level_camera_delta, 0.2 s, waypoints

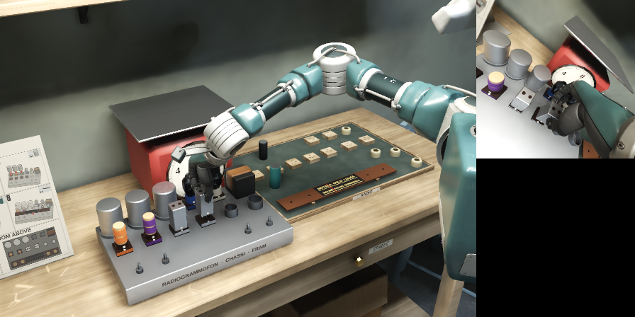R -101 642 980, 0 100 0, -48 0 88, 29, tips 15 25 124, 23 69 125, 6 69 126, -10 43 56, -22 42 51. Base. Camera 779, -1 49 87, 100 3 0

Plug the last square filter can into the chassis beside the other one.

R499508501501501500485t501514496i499494498m500493498r500500500l500500500 B500500500
